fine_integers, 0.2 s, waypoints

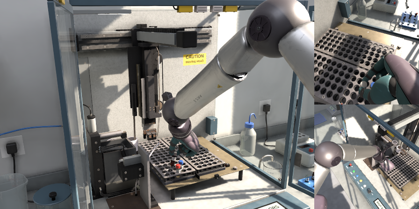R 508 508 77, 19 53 -82, 74 -63 -24, 4, tips 15 33 124, 16 58 126, 7 45 62, -10 43 56, -22 42 51. Camera -308 236 496, 89 36 -28, 37 -93 -3
50832,50772,7677,-24393,-10195,-5519,372,1494,3295,12441,1601,5794,12585,680,4541,6234,-995,4272,5635,-2202,4164,5116

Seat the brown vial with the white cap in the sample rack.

50935,50634,7261,-24379,-10192,-5552,0,1599,4310,12153,1732,4935,12314,678,4539,6218,-1007,4253,5637,-2168,4165,5113
